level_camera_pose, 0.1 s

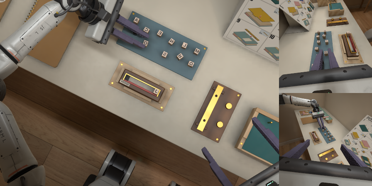R 221 1051 -20, -41 59 69, 86 1 51, 128. L 10 1249 257, 71 65 -28, -37 1 -93, 20. Base. Camera 1303, 0 100 8, 100 0 0
R555763245459559569586501551128 L503812314571565472463501407020 B500500500

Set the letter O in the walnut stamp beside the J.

L504815314
